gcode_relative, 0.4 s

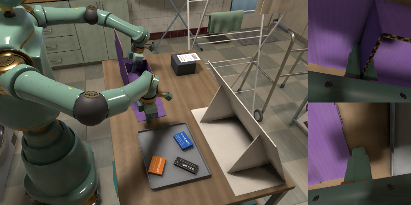R 512 -292 13, 0 0 -100, -2 -100 0, 0. L 546 102 17, -26 1 -97, -4 -100 0, 2. Base. Camera 324 -924 726, 24 70 -68, 95 -32 0

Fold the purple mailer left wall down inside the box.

T1 G91 G1 X0.0 Y4.7 Z-0.8 A0.0 B0.0 C-0.3 S0.0
T2 G91 G1 X0.0 Y0.0 Z0.0 A0.0 B0.0 C0.0 S0.0
